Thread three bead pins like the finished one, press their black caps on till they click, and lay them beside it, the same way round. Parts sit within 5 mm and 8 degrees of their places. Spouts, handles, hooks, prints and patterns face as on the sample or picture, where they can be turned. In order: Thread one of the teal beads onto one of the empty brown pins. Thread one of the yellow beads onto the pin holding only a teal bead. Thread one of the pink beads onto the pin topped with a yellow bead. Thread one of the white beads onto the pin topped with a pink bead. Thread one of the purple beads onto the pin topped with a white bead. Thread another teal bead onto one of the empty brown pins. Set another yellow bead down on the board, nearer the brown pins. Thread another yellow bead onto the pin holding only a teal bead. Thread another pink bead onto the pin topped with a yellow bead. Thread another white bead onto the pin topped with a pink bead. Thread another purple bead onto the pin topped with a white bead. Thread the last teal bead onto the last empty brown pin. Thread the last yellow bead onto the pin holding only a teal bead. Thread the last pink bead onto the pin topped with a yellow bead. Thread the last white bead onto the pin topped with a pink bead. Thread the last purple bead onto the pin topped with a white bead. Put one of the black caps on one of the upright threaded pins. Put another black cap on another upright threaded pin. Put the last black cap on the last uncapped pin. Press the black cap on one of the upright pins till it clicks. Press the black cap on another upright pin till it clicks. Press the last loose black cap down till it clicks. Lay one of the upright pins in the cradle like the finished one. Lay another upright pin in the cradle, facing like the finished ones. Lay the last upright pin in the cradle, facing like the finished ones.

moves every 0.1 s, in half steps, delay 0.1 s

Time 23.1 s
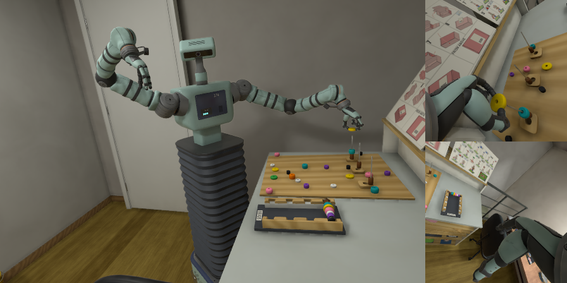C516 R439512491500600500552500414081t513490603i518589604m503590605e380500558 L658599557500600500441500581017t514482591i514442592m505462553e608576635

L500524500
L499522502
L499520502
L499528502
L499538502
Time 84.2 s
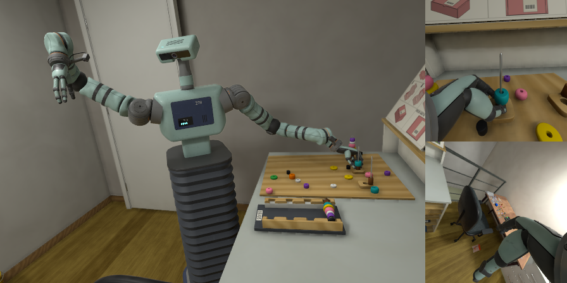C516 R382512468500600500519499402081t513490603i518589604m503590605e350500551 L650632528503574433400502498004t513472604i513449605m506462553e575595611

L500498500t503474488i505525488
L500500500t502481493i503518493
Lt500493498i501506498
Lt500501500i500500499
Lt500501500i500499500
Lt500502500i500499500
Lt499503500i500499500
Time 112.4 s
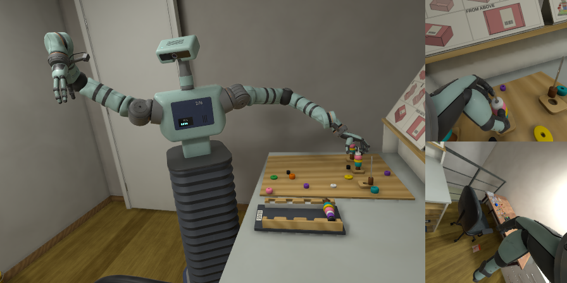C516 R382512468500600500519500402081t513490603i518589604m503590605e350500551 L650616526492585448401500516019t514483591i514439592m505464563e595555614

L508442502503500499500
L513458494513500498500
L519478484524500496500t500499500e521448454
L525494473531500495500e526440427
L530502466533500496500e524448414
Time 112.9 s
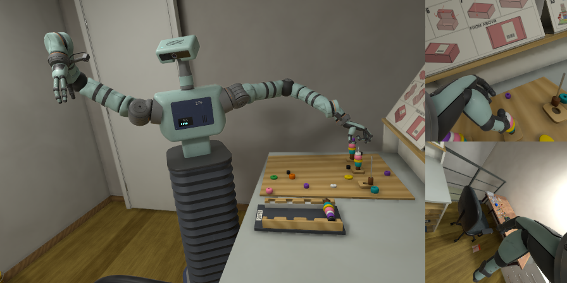C516 R382512468500600499519499402081t513490603i518589604m503590605e350500551 L653605526493590456401500516019t514483591i514439592m505464563e598542610

L534506467531500495500e520478416
L539504470530498493500i500501500e517520433
L533512473532498494500
L524518472532500494500
L520528475526502495500
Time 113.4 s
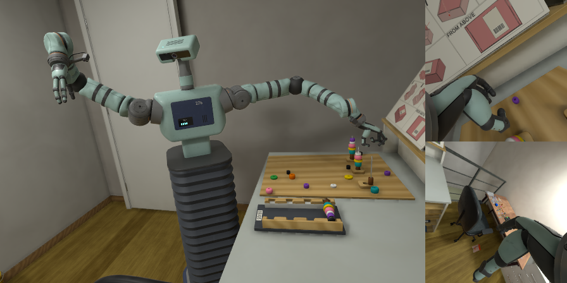C516 R382512467500600500519500402081t513490603i518589604m503590605e350500550 L663608519498599485401500515018t514482591i514439592m505464563e603542590

L516538477518502497500
L509560485511500497500
L505580491
L506572494
L508552495
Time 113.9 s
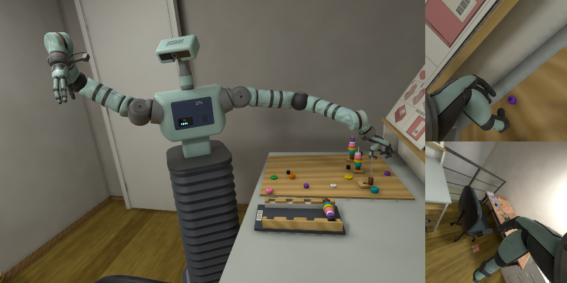C516 R382512467500600500519500402081t513490603i518589604m503590605e350500550 L668622514500600501401500515018t514482591i514440592m505464563e603560577

L505526499
hold
hold
hold
hold
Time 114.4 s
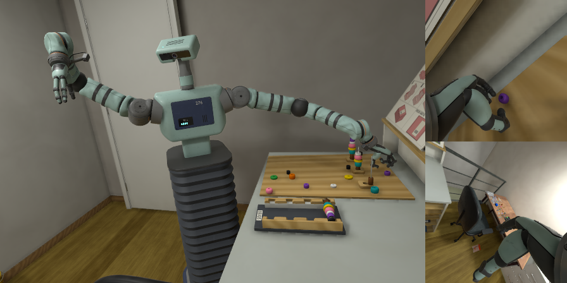C516 R382512467500600500519500402081t513490603i518589604m503590605e350500550 L669630513500600500401500515018t514482591i514440592m505464563e601565573

hold
L501496503
hold
hold
L498496503
hold
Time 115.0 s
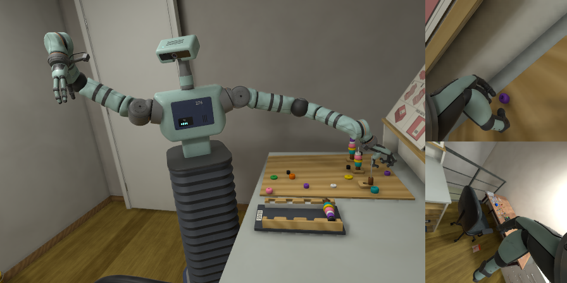C516 R382512467500600500519500402081t513490603i518589604m503590605e350500550 L669630513500600500401500515018t514482591i514440592m505464563e601565573

hold
L508506498
L518516494
L520520491
L516522493
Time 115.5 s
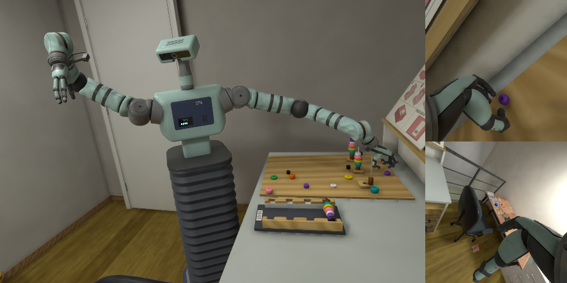C516 R382512468500600500519500402081t513490603i518589604m503590605e350500550 L671632513500600500401500515018t514482591i514440592m505464563e601567570

L509518496
L503514499t500497500i500503500
L499508502t501492500i501505500
Lt501490500i501505500
L499498502i501505500
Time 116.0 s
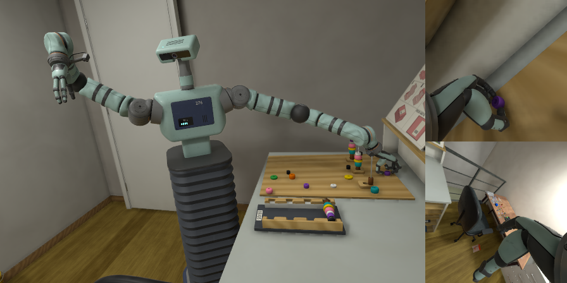C516 R382512467500600500519500402081t513490603i518589604m503590605e350500550 L674637512500600500401500515014t514479591i514442592m505464563e599571564

Lt500503499i500501499
Lt499504498i500503498m500500499
Lt500500498i501505498m500500497
L497494501t500496498i501505498
L492478505m500500497
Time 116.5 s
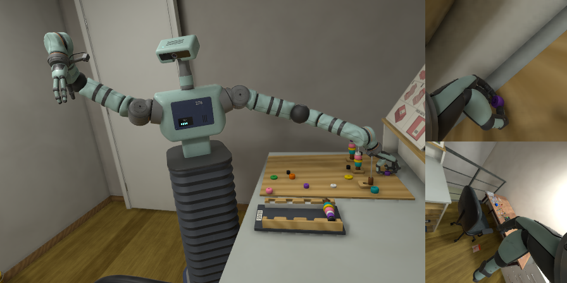C516 R382512467500600500519500402081t513490603i518589604m503590605e350500550 L674638512500600500401500515011t514478590i515446591m505464562e598571564

L486458508t501494499i501505499m500500497
L469440516
L454426526i501506499m500500497
L450412533t501494498
L452404534499500502500i501507498m500500497e513396564
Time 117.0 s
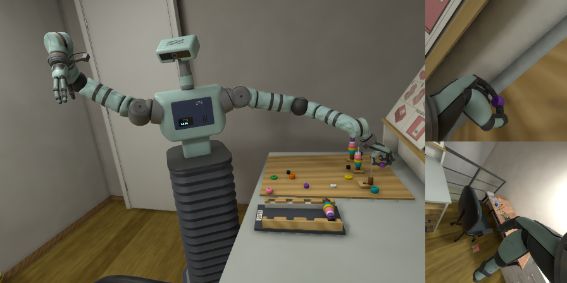C516 R382512467500600500519500402081t513490603i518589604m503590605e350500550 L668626515501600500401501515009t514477591i515446592m505464557e602562578

Re502496504 L454402533
L456404534
L455420531m500499498
L450440528501502503500e449312441
L460472523501500503500e456380445
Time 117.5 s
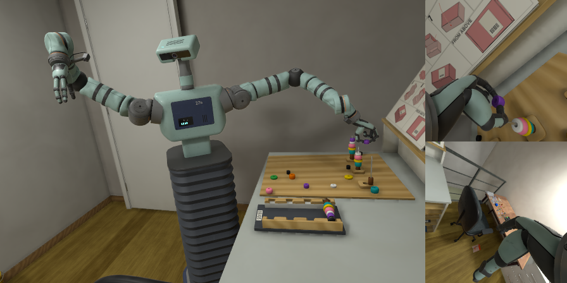C516 R382512468500600500519500402081t513490603i518589604m503590605e350500551 L655602524501600499401501515009t515477591i516447592m505463554e601525588

L485508517e491480488
L497524505e510522506
L502512504
hold
hold
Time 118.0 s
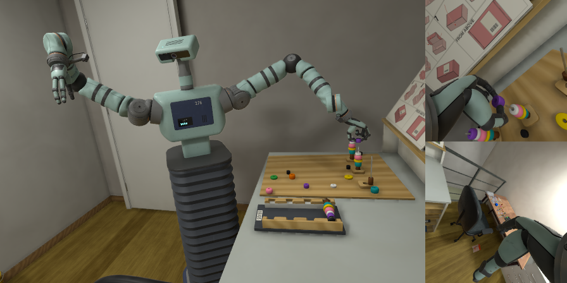C516 R382512467500600500519500402081t513490603i518589604m503590605e350500551 L650602527500600500401500515009t515477591i516447592m505463553e597513582

hold
hold
hold
L498496499
L498496499
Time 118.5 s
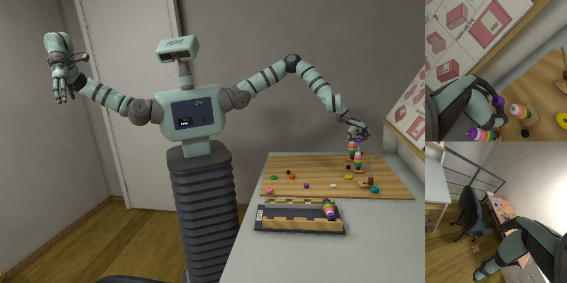C516 R382512467500600500519500402081t513490603i518589604m503590605e350500551 L650602527500600500401500515009t515477591i516447592m505463553e597513582

hold
hold
hold
L499508502
L502520501
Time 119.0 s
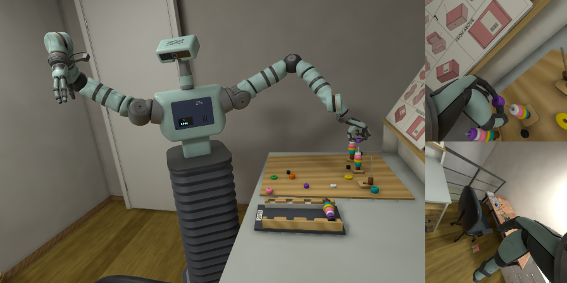C516 R382512468500600500519500402081t513490603i518589604m503590605e350500551 L650602527500600500401500515009t515477591i516447592m505463553e597513582

L503522502
L502520504
L501522503
L498526499t501495498i500505497
L498528499t500498499i500502499
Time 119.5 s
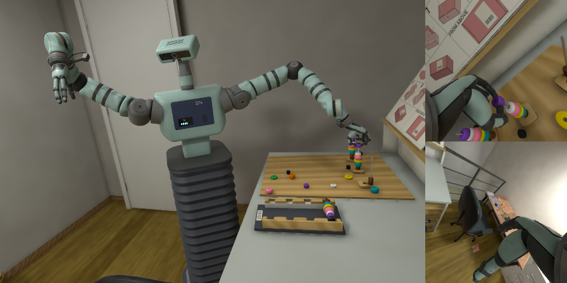C516 R382512468500600500519500402081t513490603i518589604m503590605e350500551 L650609528500600500401500515009t515477591i516447592m505463553e601523587

L497526501t500501500i500499500
L499514502t500502500
L500502500t499503500i500499500
Lt499503500i500498500
Lt499506500i500493500m500500501
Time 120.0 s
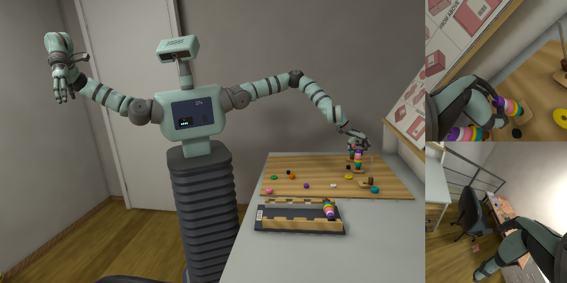C516 R382512468500600500519500402081t513490603i518589604m503590605e350500551 L650614527500600500401500515012t515479591i515445592m505463553e602532590

Lt499504500i499494500m500501505
L499498502t500501500i499496499m500502506
L499494502i499499499m500501506
L499476502m500500505
L499458497
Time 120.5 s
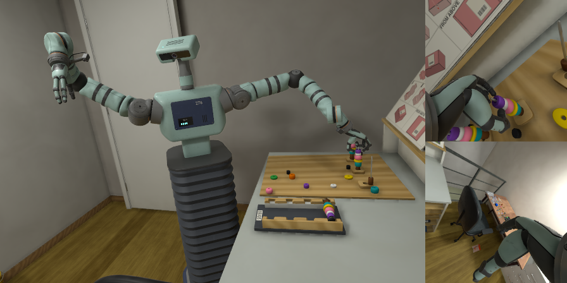C516 R382512468500600500519500402081t513490603i518589604m503590605e350500551 L650614528500600500401500515018t514483591i514439592m505464559e602532590

L492448471500498500500m500499502
L486446442500494500500t500501500
L485464421500490500500
L484486404500490500500i500499500
L479496392500490500500
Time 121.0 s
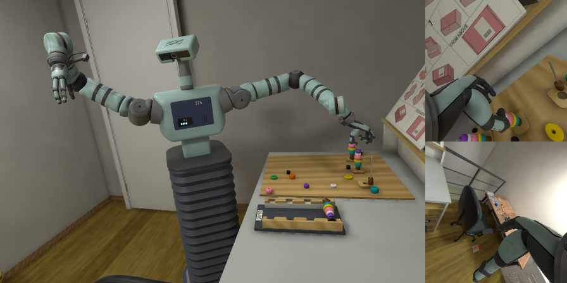C516 R381512468500600500519499402081t513490603i518589604m503590605e350500551 L648603517500600500401500511019t514483591i514439591m505463562e603537588

L477498390500490500500t500501500
L476502392501490498500
L476508397499490497500
L478534412499492497500
L484564434499494497500
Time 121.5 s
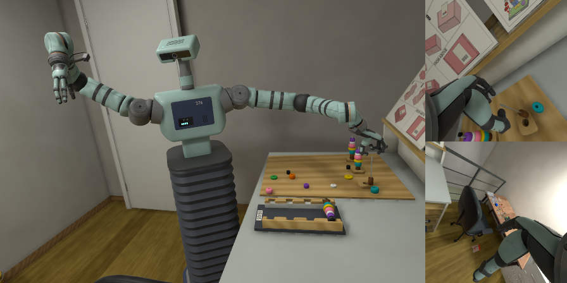C516 R382512467500600500519500402081t513490603i518589604m503590605e350500551 L643604487499600500400499501020t514484591i514438591m505463562e601559560

L492586467
L500594493
L504578509
L503554514
L500526507
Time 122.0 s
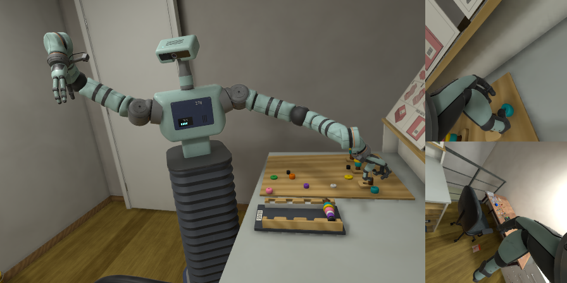C516 R382512467500600500519500402081t513490603i518589604m503590605e350500551 L641625477500600501400500498020t514484591i514438591m505463562e594570548

L500506504
hold
hold
hold
hold
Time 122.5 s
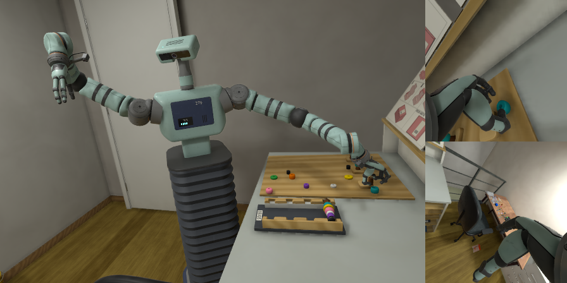C516 R382512467500600500519500402081t513490603i518589604m503590605e350500551 L641629478500600500400500498020t514484591i514438591m505463562e593572548

L501498503
L502498504
L502498504
hold
hold
L499508506
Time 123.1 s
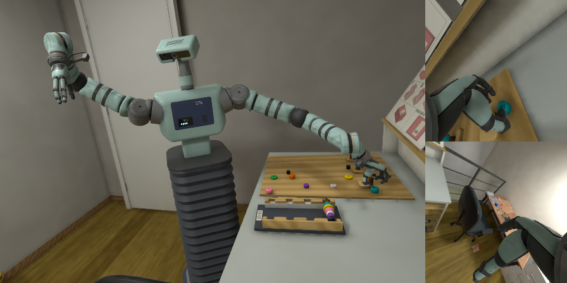C516 R382512467500600500519500402081t513490603i518589604m503590605e350500551 L642629478500600500400500498020t514484591i514438591m505463562e593572548

L501518510
L501520510
L500520507
L501518505
L498514503t500497500i500503500
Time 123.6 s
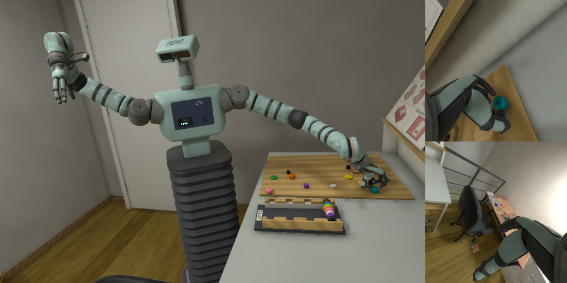C516 R382512467500600500519500402081t513490603i518589604m503590605e350500551 L642635480500600500400500498020t514484591i514438591m505463562e593574549

L499508502t500495500i500505500
L501502503i500505500
L499498502i500505500
Lt500502500i500501500
Lt500500499i500502499
Lt501496498i501504498m500500497
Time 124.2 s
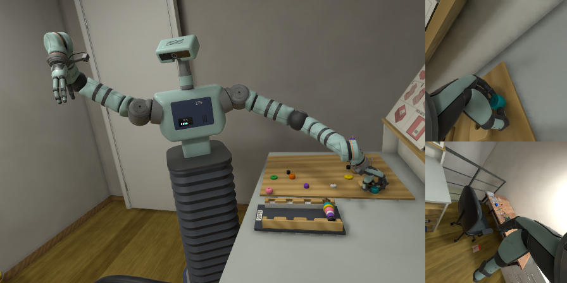C516 R382512467500600500519500402081t513490603i518589604m503590605e350500551 L642637480500600500400500498015t514481591i514443592m505463562e592575548

L499494502t501494498i501505498
L500480500
L499464497t500494499i501506498m500500497
L496452491
L495444485i501507498m500500497
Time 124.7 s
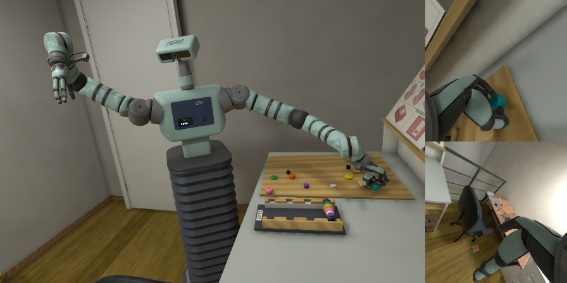C516 R382512467500600500519500402081t513490603i518589604m503590605e350500551 L642632479500600500400500498013t514479590i515444591m505463558e593574549

L498432492m500500497
L501422503e519464511
L501420514499512502500
L503420525499524502500m500499498
L507418539502528501500
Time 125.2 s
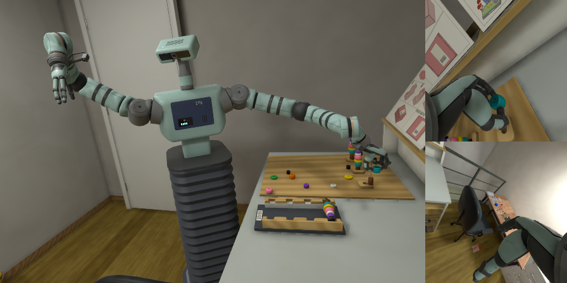C516 R382512467500600500519500402081t513490603i518589604m503590605e350500551 L642613479500600500400500505013t514479591i514444591m506463555e597566552

L507418546502528501500
L507432542499530502500
L506452536499530502500
L503482523500520500500
L502504513500508500500
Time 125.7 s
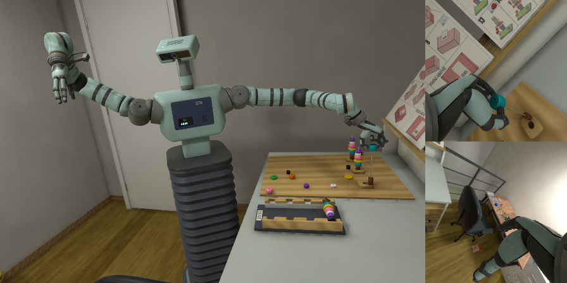C516 R382512468500600500519500402081t513490603i518589604m503590605e350500551 L643596490500600500405500531013t514479591i514444592m506462553e604553569

L501508505502502501500
hold
hold
hold
L499510502
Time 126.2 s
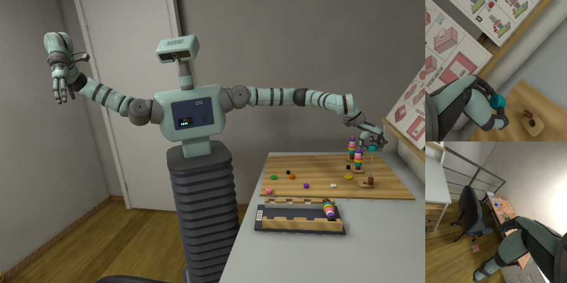C516 R382512467500600500519500402081t513490603i518589604m503590605e350500551 L644598490500600501406500533013t514479591i514444592m506462553e604552571

L499522502
L499526502
L498526499
L500530500
L499538502
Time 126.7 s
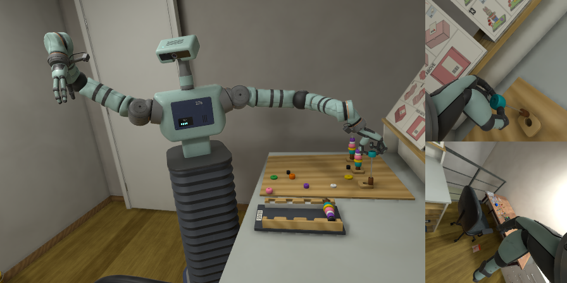C516 R382512467500600500519500402081t513490603i518589604m503590605e350500551 L644605490500600501406500533013t514479591i514444592m506462553e603556570

L498546503
L498552503t501496498i501505498
L499548502t500498499i500502499
L499538502t500501500i500499500
L499520502t499502500i500499500
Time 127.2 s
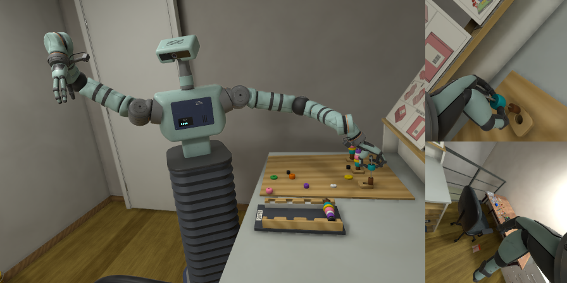C516 R382512467500600500519500402081t513490603i518589604m503590605e350500551 L644619490500600501406499533014t515479591i514443592m506462553e602563569

L499506502t499503500i500499500
Lt500503500i500498500
Lt499505501i499494500m500500501
Lt499503500i499495500m500501505
Lt500501500m500500505
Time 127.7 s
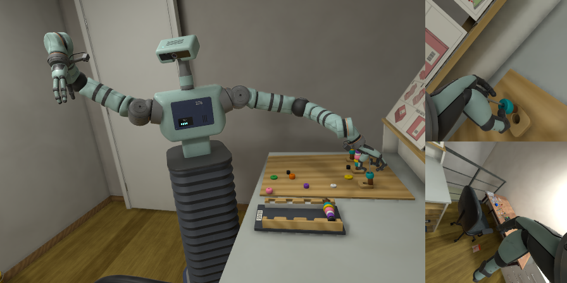C516 R382512467500600500519500402081t513490603i518589604m503590605e350500551 L644621490500600501406500533021t513484591i514439592m506462554e601564569

Lt500500499m500500505
Lm500500505
L497496501
hold
hold
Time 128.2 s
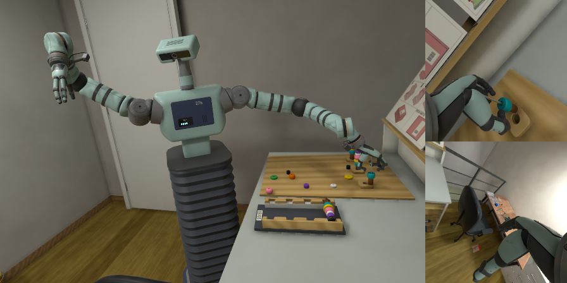C516 R382512467500600500519500402081t513490603i518589604m503590605e350500551 L644621490500600500406500533022t513485590i513437592m506463561e601564569

hold
L501478503
L501456505
L502436508
L500422512
L495422523500502500500
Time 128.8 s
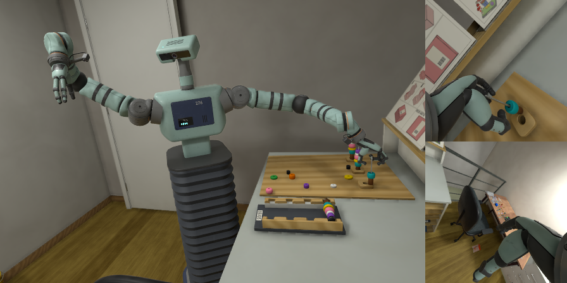C516 R382512467500600500519500402081t513490603i518589604m503590605e350500551 L644612491500600500406500533022t513485590i513437592m505463562e603560571

L491438534t500501500i500499500
L483490548500504500500
L475544560500506500500t500502500i500499500
L473570561499506502500t500501500
L473578556499506502500t500501500i500498500
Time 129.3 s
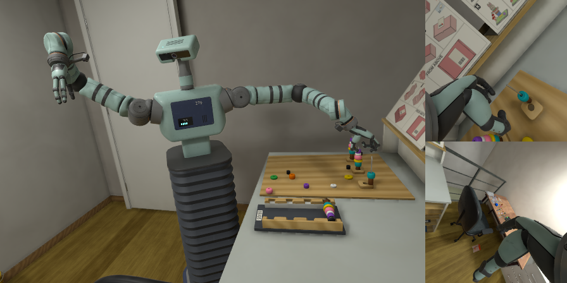C516 R382512467500600500519500402081t513490603i518589604m503590605e350500551 L640606501501600500407501536024t513486590i513436592m505463562e604549582

L474582550500506500500
L478578545500504500500
L484562530
L491542515502502501500
L496522507
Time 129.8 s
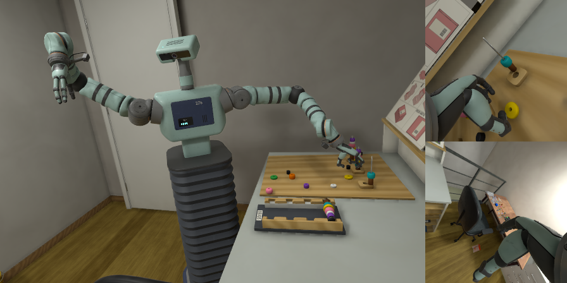C516 R382512468500600500519500402081t513490603i518589604m503590605e350500551 L634627514500600500408500540025t513487590i513434592m505463562e603553591

L499504502
hold
hold
L499512497
L499526497
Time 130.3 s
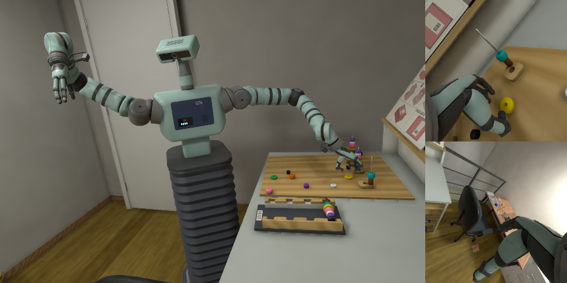C516 R382512468500600500519500402081t513490603i518589604m503590605e350500551 L634631515500600500409500541025t513487590i513434592m505463562e602555591

L498530499498500499500
L500526500t500497500i500503500
L500516500t501495500i501509500
Lt500496500i500505500
Lt501493500i501505500
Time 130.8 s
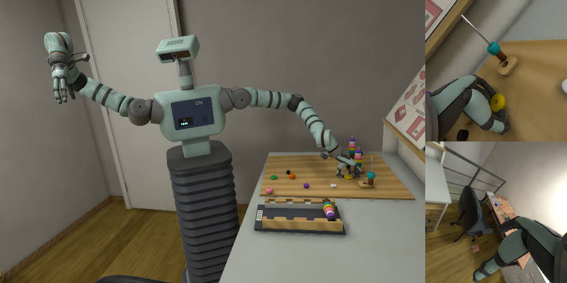C516 R382512468500600500519500402081t513490603i518589604m503590605e350500551 L634638514500600500409500540020t514484590i514439592m505463562e601562591

L499498502t500499500i500501499
Lt500501499i501504498m500500499
Lt500499499i501507498m500500497
Lt500497499i501506498
Lt500494499i501507499m500500497
L498486499i501507498m500500497
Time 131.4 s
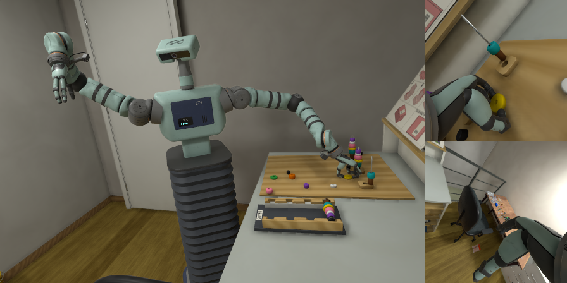C516 R382512468500600500519500402081t513490603i518589604m503590605e350500551 L634638514500600500409500540018t514483590i514442591m506463559e601562591

L499470497t500494498e507472497
L503448490m500500497
L509426477
L513414463
L518412455t500495498m500500498
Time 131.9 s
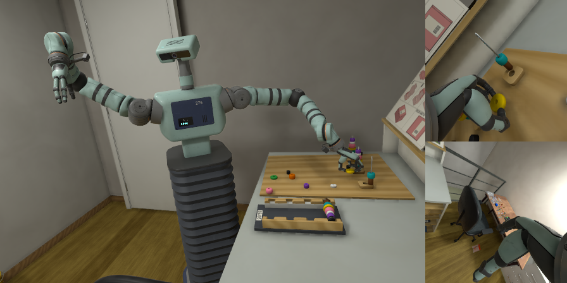C516 R382512468500600500519500402081t513490603i518589604m503590605e350500551 L635628512500600499409500541017t514482591i514441592m506463555e603554589

L520412451
L519412449
L519414449
L519420449
L517442457
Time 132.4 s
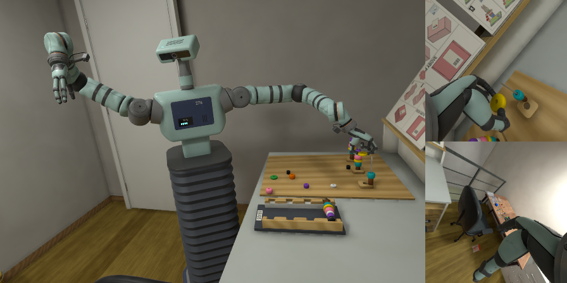C516 R382512467500600500519500402081t513490603i518589604m503590605e350500551 L640604498500600500409500540017t514482591i514441592m506463553e604549580

L511478470
L508498484
L503500495
hold
hold
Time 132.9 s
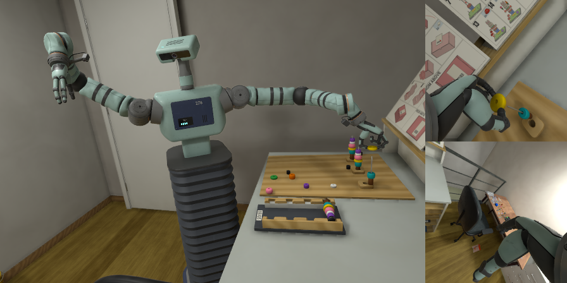C516 R382512467500600500519500402081t513490603i518589604m503590605e350500551 L644598490500600500409500540017t514482591i514441592m506463553e604551573

hold
hold
L497510501
L498520499
L500522500
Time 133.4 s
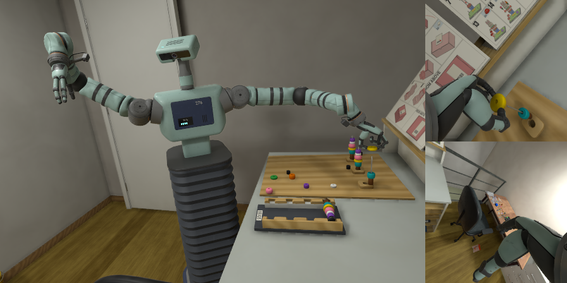C516 R382512467500600500519500402081t513490603i518589604m503590605e350500551 L643599490500600500409500541017t514482591i514441592m506463553e604552572

L499522502
L499522502
L499520502
L499528502
L499538502
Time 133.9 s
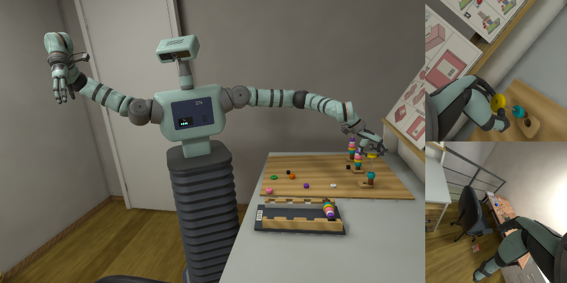C516 R382512467500600500519500402081t513490603i518589604m503590605e350500551 L643606490500600500409500540017t514482591i514441592m506463553e604556572

L499544502
L499544502t500496499i501506499
L499538502t500499500i500502500
L499528502t500501500i500499500
L499514502t500502500
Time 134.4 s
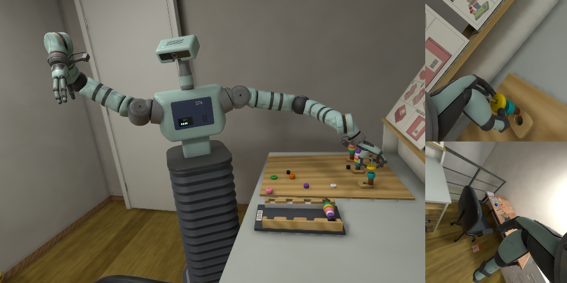C516 R382512467500600500519500402081t513490603i518589604m503590605e350500551 L644618490500600500409500540017t514482591i514441592m506463553e602562571

L499502502t500502499i500499499
Lt500503500i500498500
Lt499505500i499494500m500500501
Lt499504500m500501505
Lt499502500m500501506
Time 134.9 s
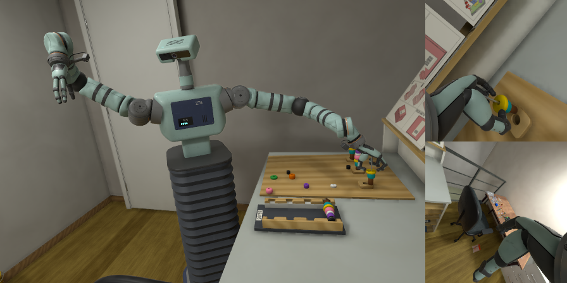C516 R382512467500600500519500402081t513490603i518589604m503590605e350500551 L644620490500600500409500540023t514486591i514437592m506463554e602564570

L499494502m500501506
L500476504m500500504
L500454507m500499503
L502430508
L500416512
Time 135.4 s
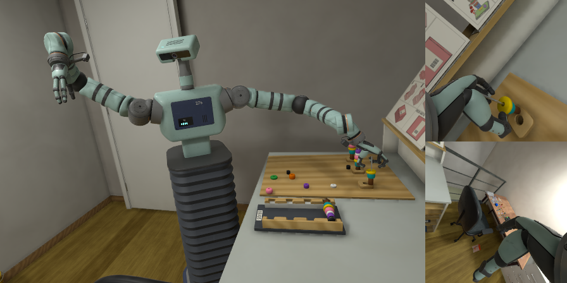C516 R382512467500600500519500402081t513490603i518589604m503590605e350500551 L644616490500600499409500540027t513488591i513434592m506464561e603561572

L485416514500502500500
L466426514502506501500t500499500
L438458514502516501500
L410494513499526502500i500501500
L397516512499528502500
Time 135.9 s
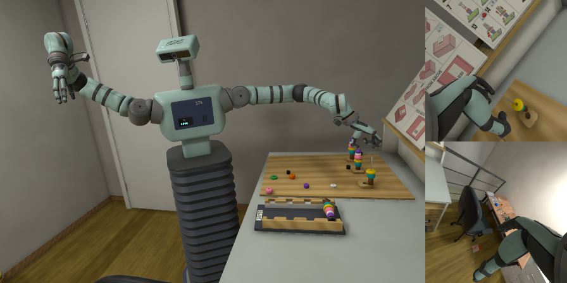C516 R382512467500600500519500402081t513490603i518589604m503590605e350500551 L636597493501600500411501546026t513488591i513434592m506463562e604547578

L394526513500528500500
L394532513502528501500
L395532511501526503500
L393532510501526503500
L393532510501528503500
